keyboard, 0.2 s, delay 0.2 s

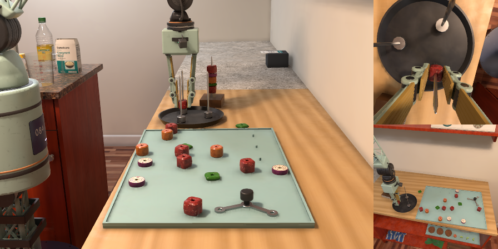R -25 372 1471, 0 100 0, -100 0 5, 31. Base. Camera 1308, -1 30 95, 100 3 0

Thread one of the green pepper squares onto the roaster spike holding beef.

> z15
